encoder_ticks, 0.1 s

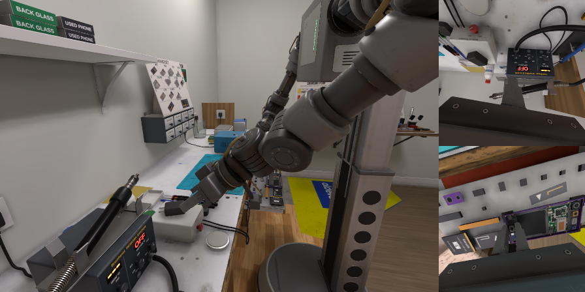R joints 22 18 -80 92 -66 -63 -33, 228 -93 46, 0 0 -100, -7 -100 0, 14. L joints 34 76 -86 110 13 -30 69, 473 462 259, 75 -6 -66, 19 97 13, 0. Torso joints 915. Base. Camera 329 843 528, 16 -94 -30, -99 -16 -3
2296,2250,1138,3092,1297,1335,1673,14,2432,2914,1064,3304,2194,1705,2835,0,915,0,0,2048

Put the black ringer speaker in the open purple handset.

2297,2250,1130,3084,1317,1339,1659,9,2432,2914,1064,3304,2195,1705,2835,0,915,0,0,2048
